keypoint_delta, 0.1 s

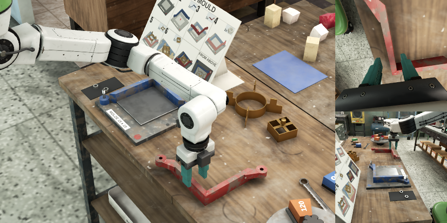R 64 1099 1059, 0 100 0, 81 0 58, 45. Base. Camera 1164, -1 63 77, 100 1 0

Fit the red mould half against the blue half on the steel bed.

R500521501513500508488500491
